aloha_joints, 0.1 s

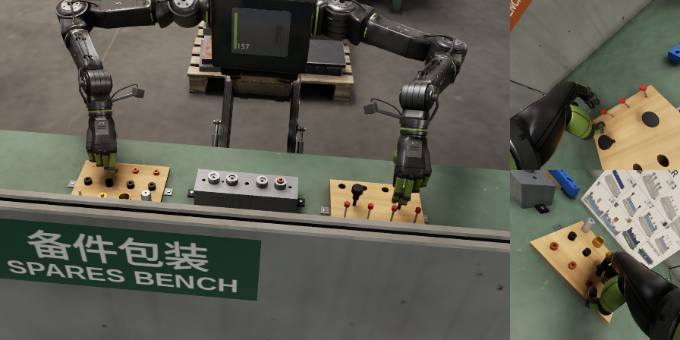R joints 51 82 -61 114 69 -48 21, 452 -356 827, 0 0 -100, 96 27 0, 13, tips 17 27 106, 17 67 108, 6 43 74, -10 40 66, -21 39 59. L joints 88 63 -79 92 71 -67 31, 570 363 939, 0 0 -100, -100 -1 0, 37, tips 15 -21 124, 24 -73 125, 6 -72 125, -10 -40 66, -21 -39 59. Torso joints 333. Base. Camera 1545 74 1869, -73 -3 -68, -8 100 4
[1.533, 1.107, -1.377, 1.599, 1.237, -1.166, 0.538, 0.38, 0.015, -0.021, 0.124, 0.024, -0.073, 0.125, 0.006, -0.072, 0.125, -0.010, -0.040, 0.066, -0.021, -0.039, 0.059, 0.898, 1.431, -1.068, 1.988, 1.200, -0.838, 0.370, 0.13, 0.017, 0.027, 0.106, 0.017, 0.067, 0.108, 0.006, 0.043, 0.074, -0.010, 0.040, 0.066, -0.021, 0.039, 0.059, 0.333, 0.000, 0.000, 0.000]

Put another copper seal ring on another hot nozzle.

[1.533, 1.108, -1.377, 1.599, 1.237, -1.166, 0.538, 0.38, 0.015, -0.021, 0.124, 0.023, -0.073, 0.125, 0.006, -0.072, 0.125, -0.010, -0.040, 0.066, -0.021, -0.039, 0.059, 0.888, 1.427, -1.074, 1.986, 1.183, -0.826, 0.379, 0.14, 0.017, 0.027, 0.106, 0.017, 0.066, 0.108, 0.006, 0.043, 0.074, -0.010, 0.040, 0.066, -0.021, 0.038, 0.059, 0.333, 0.000, 0.000, 0.000]
